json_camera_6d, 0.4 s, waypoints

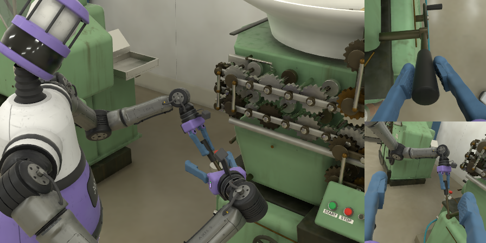R 70 105 1266, -37 -35 86, 93 -18 32, 100. L 88 100 1741, 46 89 3, -51 29 -81, 25. Camera 1688, -1 -89 -45
{"right": {"position": [0.070, 0.105, 1.266], "rotation": [-0.038, -0.919, -0.393, 0.929, -0.177, 0.324], "gripper": 0.100}, "left": {"position": [0.088, 0.100, 1.741], "rotation": [0.727, -0.364, -0.582, -0.506, 0.289, -0.813], "gripper": 0.025}}

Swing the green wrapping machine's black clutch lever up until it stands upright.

{"right": {"position": [0.070, 0.105, 1.266], "rotation": [-0.038, -0.919, -0.393, 0.929, -0.177, 0.324], "gripper": 0.100}, "left": {"position": [0.116, 0.088, 1.710], "rotation": [0.728, -0.529, -0.436, -0.337, 0.278, -0.899], "gripper": 0.019}}
